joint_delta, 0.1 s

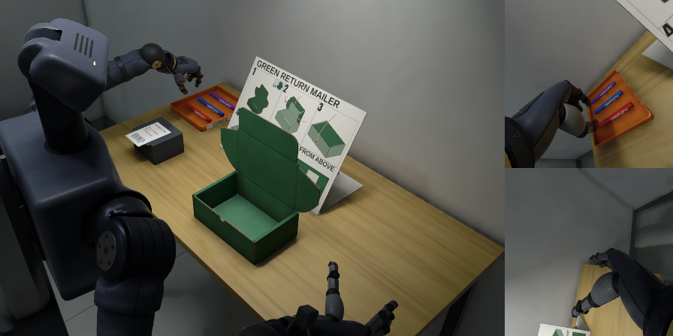R joints -30 26 63 141 69 -56 102, 378 -437 258, 85 52 3, 49 -77 -42, 96, tips 15 -12 123, 21 106 124, 4 106 125, -13 107 122, -28 104 102. L joints 14 67 -3 99 43 -61 16, 560 548 127, 18 26 -95, -97 -11 -22, 18, tips 15 -24 124, 15 -69 125, 6 -44 74, -10 -40 66, -22 -39 60. Torso joints 637. Base. Camera -93 -817 963, 43 66 -61, 84 -54 1

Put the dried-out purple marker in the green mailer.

R500500500499501501499500 L656418378368431517419499t500500500i499500500m500500500l500500500 B500500500
